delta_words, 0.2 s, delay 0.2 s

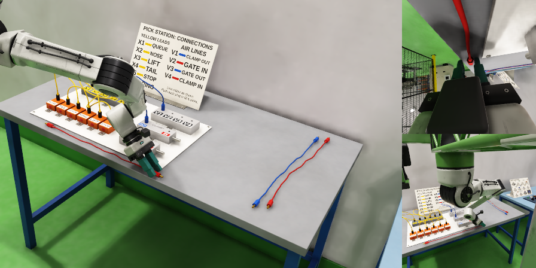R -83 942 1255, 60 71 -36, 51 0 86, 26. Base. Camera 1813, 4 53 85, 100 -8 0

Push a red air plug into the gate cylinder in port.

R down 1 close 26
